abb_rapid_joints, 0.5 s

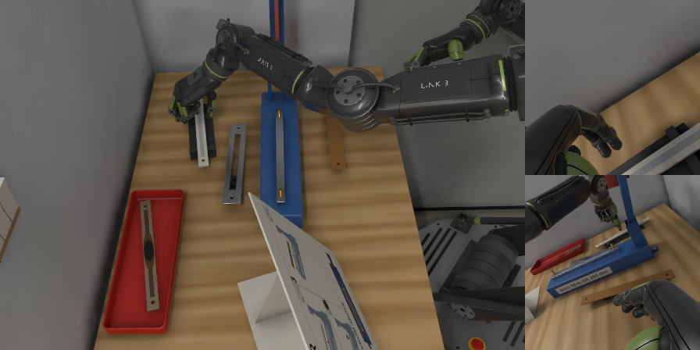R joints 2 15 -33 135 43 -68 54, 276 78 132, -34 81 -47, 94 34 -10, 96, tips 15 -12 123, 21 106 124, 4 106 125, -13 107 122, -28 104 102. L joints 66 27 -54 41 25 -69 61, 688 394 55, 0 3 -100, -68 -73 -2, 40, tips 15 -19 124, 24 -75 125, 6 -75 126, -10 -40 66, -21 -39 59. Torso joints 432. Base. Camera 25 915 839, 42 -47 -78, -78 -63 -5
T_ROB_R: MoveAbsJ [1.5,14.9,-33.3,135.4,42.8,-68.2,53.8], vmax, fine, tool0;
T_ROB_R: g_MoveTo 96.0;
T_ROB_R: Set_thumb [15.0,-12.0,123.1];
T_ROB_R: Set_index [21.1,105.7,124.2];
T_ROB_R: Set_middle [4.0,106.3,125.3];
T_ROB_R: Set_ring [-12.5,106.7,121.6];
T_ROB_R: Set_little [-28.1,104.4,102.2];
T_ROB_L: MoveAbsJ [66.5,26.5,-54.4,40.9,24.8,-69.0,61.3], vmax, fine, tool0;
T_ROB_L: g_MoveTo 40.3;
T_ROB_L: Set_thumb [15.0,-19.4,124.4];
T_ROB_L: Set_index [24.0,-74.6,125.4];
T_ROB_L: Set_middle [6.5,-74.8,125.6];
T_ROB_L: Set_ring [-10.2,-40.0,66.0];
T_ROB_L: Set_little [-21.2,-39.3,59.5];
Set_torso [432.1];
Set_base [0.0,0.0,0.0];

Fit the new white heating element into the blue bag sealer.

T_ROB_R: MoveAbsJ [1.3,15.0,-33.3,135.3,42.9,-67.8,53.6], vmax, fine, tool0;
T_ROB_R: Set_thumb [14.9,-12.0,123.1];
T_ROB_L: MoveAbsJ [64.5,25.6,-57.8,39.3,24.0,-64.3,65.0], vmax, fine, tool0;
T_ROB_L: g_MoveTo 22.3;
T_ROB_L: Set_thumb [15.1,-28.0,124.4];
T_ROB_L: Set_index [24.0,-64.9,125.4];
T_ROB_L: Set_middle [6.5,-63.1,125.6];
T_ROB_L: Set_ring [-10.3,-39.9,65.9];
T_ROB_L: Set_little [-20.8,-39.4,59.6];
Set_torso [433.5];
Set_base [-0.1,-0.1,0.0];
